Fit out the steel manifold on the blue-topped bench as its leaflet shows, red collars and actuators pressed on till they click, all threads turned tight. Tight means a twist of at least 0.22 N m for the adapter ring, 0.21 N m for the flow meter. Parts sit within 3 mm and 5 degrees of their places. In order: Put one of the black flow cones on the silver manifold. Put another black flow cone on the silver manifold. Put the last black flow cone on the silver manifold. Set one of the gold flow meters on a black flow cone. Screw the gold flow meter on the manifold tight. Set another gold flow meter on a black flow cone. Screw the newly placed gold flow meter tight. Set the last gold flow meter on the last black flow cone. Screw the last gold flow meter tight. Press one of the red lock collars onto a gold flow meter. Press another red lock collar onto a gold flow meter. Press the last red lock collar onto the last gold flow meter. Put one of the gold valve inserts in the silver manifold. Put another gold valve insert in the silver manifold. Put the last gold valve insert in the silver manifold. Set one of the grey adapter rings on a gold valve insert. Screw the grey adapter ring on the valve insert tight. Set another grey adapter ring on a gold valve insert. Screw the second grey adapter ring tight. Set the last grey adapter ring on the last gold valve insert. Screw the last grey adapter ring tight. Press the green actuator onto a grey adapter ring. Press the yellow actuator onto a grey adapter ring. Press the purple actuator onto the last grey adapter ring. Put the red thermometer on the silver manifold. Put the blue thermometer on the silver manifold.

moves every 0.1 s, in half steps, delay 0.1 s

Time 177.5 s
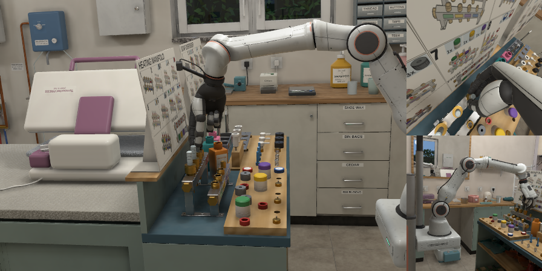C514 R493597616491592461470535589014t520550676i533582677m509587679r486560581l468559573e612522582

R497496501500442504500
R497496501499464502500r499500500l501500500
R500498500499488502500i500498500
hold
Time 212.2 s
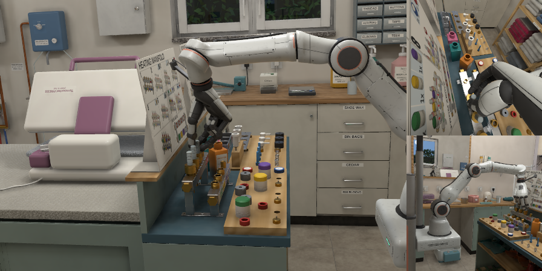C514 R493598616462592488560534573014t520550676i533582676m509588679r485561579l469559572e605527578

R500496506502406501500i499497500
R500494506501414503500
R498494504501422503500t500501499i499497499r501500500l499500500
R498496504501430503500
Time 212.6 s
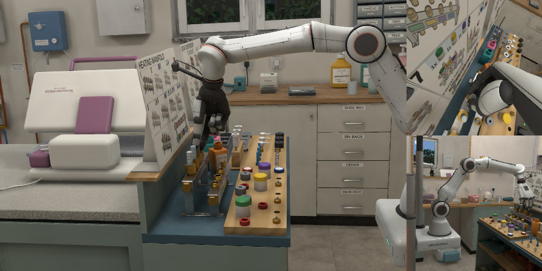C514 R493598616479592466500535594013t521550676i533582677m509587679r485561579l469559572e612522580

R497496503501434503500
R497496501499436502500i500496499
R497496501499442502500i500496499r499500500l501500500
R500498500498464504500t499501500
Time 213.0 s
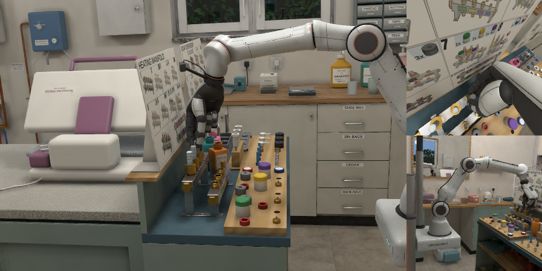C514 R493597616496592460460535585013t521551676i533581677m509587679r486561579l467559572e612523583

R502498501i499496498
Rt499502500
hold
Rt501499500i501505501m500496499r500496514l502496513
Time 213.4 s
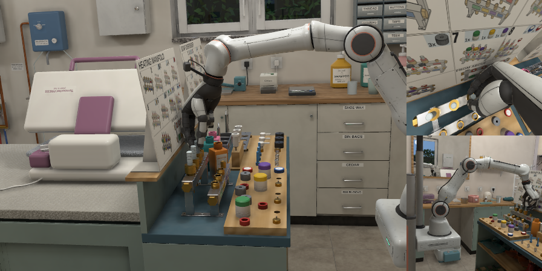C514 R493598616501591459446535577012t520551676i533580676m509587679r486561579l468559572e612523584

Ri501506502m500494499
R503496499500506500500t502504499i500504501m500497498l502498510
R505496498500528500500t502514496i499496499m499493496r500501500l501501499
R508498497500550500500t503523492i498491497m499489494r500500496
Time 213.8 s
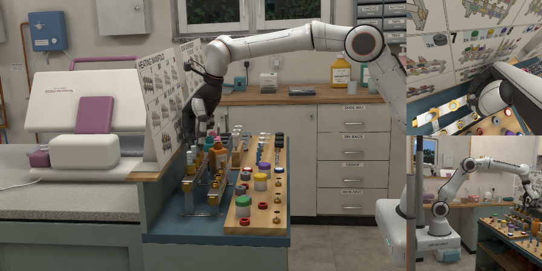C514 R493597617499591459450535579014t521550676i533585677m509586678r486557593l470555585e613522583

R508498497501560498500t504528489i498489496m499485493r500500496l501500496
R505498498501564498500t504530488i498489496m499483492r500500496l501501496
R506498496501570498500r500501496
R508498497499574497500i499491497r500501496l501501497
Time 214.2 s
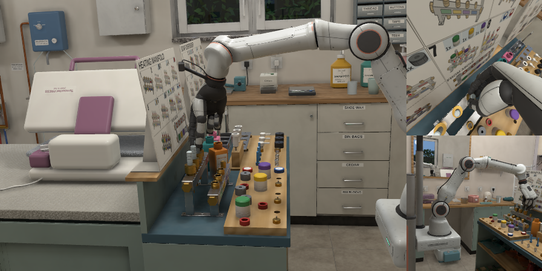C514 R493597616483592464485534593009t519553675i532581676m509587678r486557588l470556580e614521580

R507498494497582497500t507528489r500501496l500501497
R507498494496590498500i499492497r500501496l500501497
R505500493496596498500t508526490m500483493r500501496l500501497
R503500493497600497500t508525491i498494498l500501497
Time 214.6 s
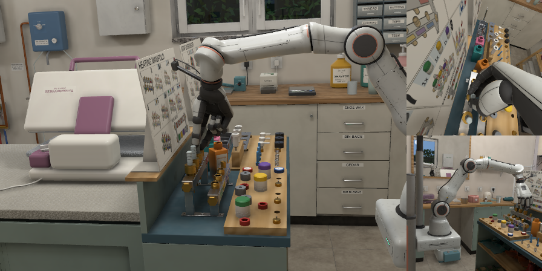C514 R493597616464591481542534584008t517554675i533579676m509587678r486558583l470558576e608524578

R500500494497600497500t510524491m499484493r499501497
R500500494496588498500t512523492i498495498r499502498l500501498
R502502496496552500500t514520493m498484493
R500502500496518500500i499495498m499486494r500502499
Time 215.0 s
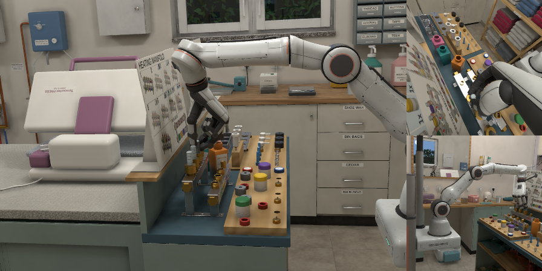C514 R493597616462592512589533531006t513555674i533580676m509586678r486560580l469559572e590539578

R502502501t516519493i499496498
Rt516519494
Rt512514496i499497499m500490496
Rt503505499i499498500m500498499
